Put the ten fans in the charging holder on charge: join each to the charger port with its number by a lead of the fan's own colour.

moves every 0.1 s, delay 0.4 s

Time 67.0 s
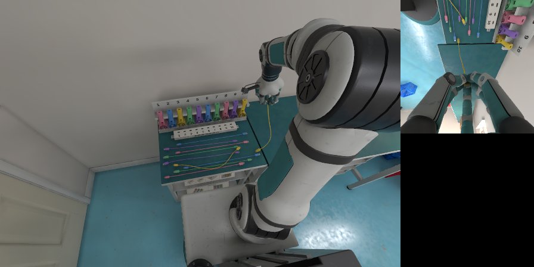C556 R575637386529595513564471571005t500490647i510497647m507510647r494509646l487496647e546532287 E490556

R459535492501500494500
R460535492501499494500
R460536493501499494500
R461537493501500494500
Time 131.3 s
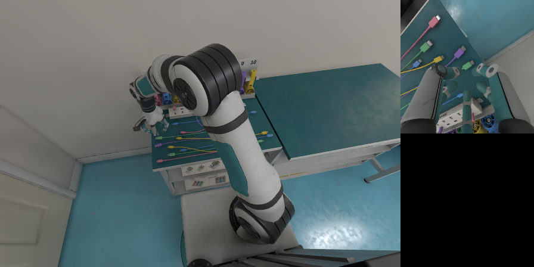C556 R449671372501600499484501599041t500471647i527491647m517523647r483523647l473491647e506550311 E490556

hold
R499509499
R498518498
R498522498500501500500
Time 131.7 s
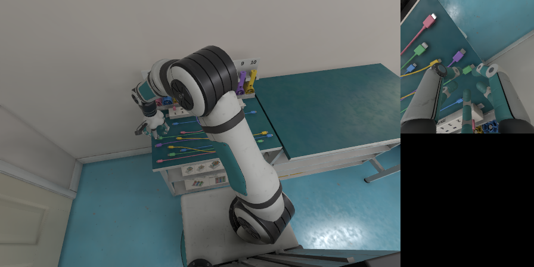C556 R449675371500600500484500599041t500471647i527491647m517523647r483523647l473491647e504551312 E490556

R499521499
R500517499
R501510499t500502500i498501500m499498500r501499500l502501500
R501505499t500505500i494502500m497496500r503496500l505502500
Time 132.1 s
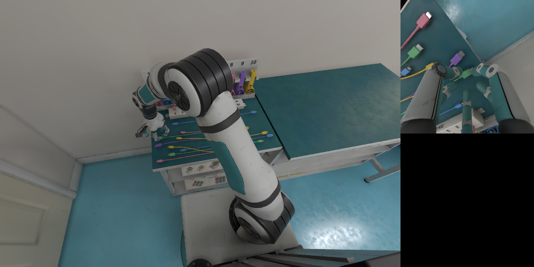C556 R448681371500600500484500599041t500471647i527491647m517523647r483523647l473491647e503553313 E490556

R502503499t500505500i495502500m497496500l501500500
Rt500505500i495502500m497496500r503496500l499500500
Rt500505500i494502500m497496500r504496500
Rt500505500m497496500r503496500
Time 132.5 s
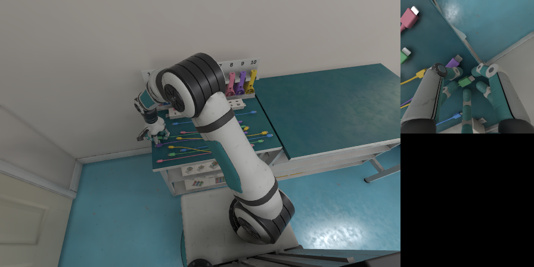C556 R447687371500600500485500599039t500473647i526491647m516522647r483522647l474491647e500556316 E490556

Rt500505500i499501500m497495500r504496500
Rt500505500m497495500r503495500
Rt500505500m497495500r503495500
Rt500505500m496495500r503495500
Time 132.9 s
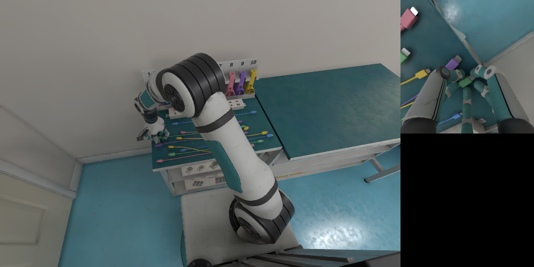C556 R447687371499600500485500599027t500479647i523492647m513518647r487518647l474492647e500556316 E490556

Rt500503499i496502498m497497498r502497498l504501499
Rt500508495i488504494m492492493r506491493l511503495
Rt500513491i482506490m488486488r511485488l517506491
Rt500515491i480506489m487483487r512482487l520506490
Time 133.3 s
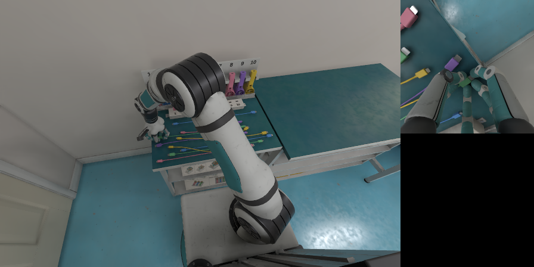C556 R447687371499600500485499599017t500484647i523492647m510513647r490514647l473492647e500556316 E490556

Ri482505491
R502500498
R501498498
R491495496
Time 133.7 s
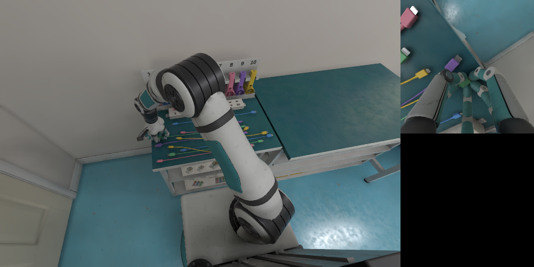C556 R447687371500600500485500599013t500486646i518495644m508512646r492513646l476492645e500556316 E490556

R483491496500502500500
R489485502501514501500
R503482511503527503500
R523483518505535504500
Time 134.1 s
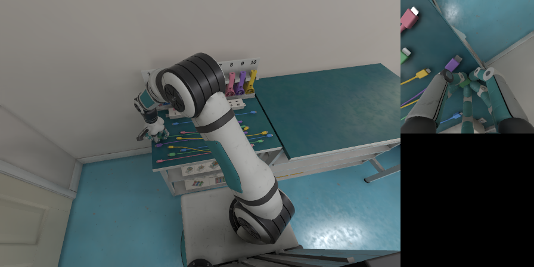C556 R447687371500600500485500599012t500485646i518495645m507512646r492512646l476492645e500556315 E490556

R539486523505539505500
R545488525505540506500
R546489525505541507500
R544489525505541508500
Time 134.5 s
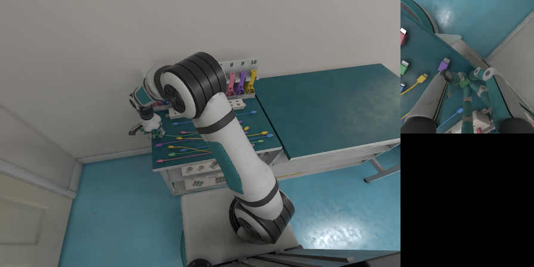C556 R445681373498600503513497599012t500485646i518495645m507511646r493512646l476492645e501555314 E490556

R539491528505539508500
R521497535504532507500
R501503538503523505500
R488506531502513502500
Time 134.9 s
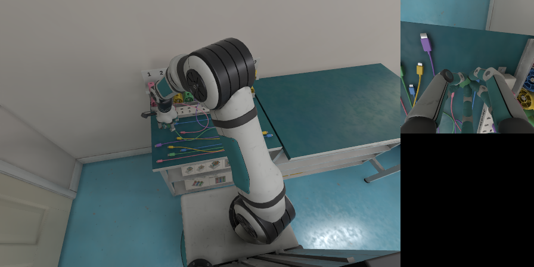C556 R463676385493599514569495572012t500485646i518495645m507511646r493512646l476492645e511548313 E490556

R486505519
R491502508
hold
hold
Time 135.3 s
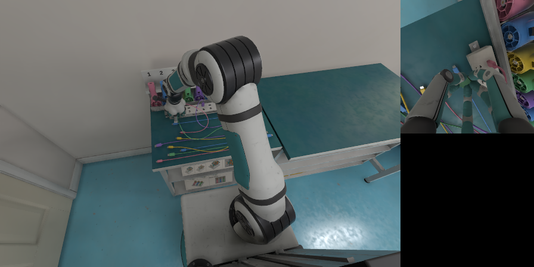C556 R469676401491597522593500537012t500485646i518495645m507511646r493512646l476492645e515549317 E490556

hold
hold
R500502502
R499505504500500501500
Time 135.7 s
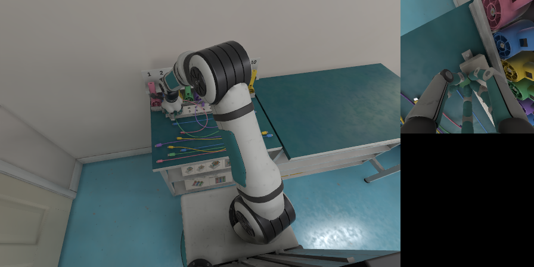C556 R466677404492597522594500535012t500485646i518495645m507511646r493512646l476492645e513553321 E490556

R500505503
R501503501t500514492m490484488r510484489l518506491
Rt500507495i489503494m494491493r506491493l513505494
Rt500495499i501499499m503503499r497503499l503501499
Rt500488500i509496501m510512501r490511501l496499501
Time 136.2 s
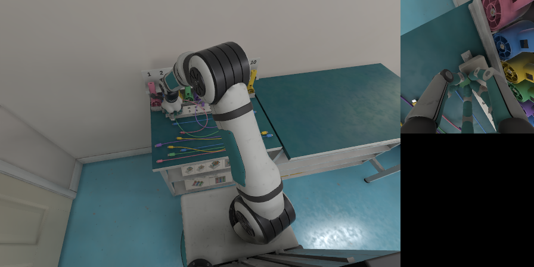C556 R465678405491597522594500535012t500485646i518495645m507511646r493512646l476492645e512554322 E490556

Rt500485501i511496501m511513501r489512501l495498501
Ri511496501m509511501r491511501l494498501
Ri505498501m504505501r495506501
Rt500499500i501500500r497504501l499500500
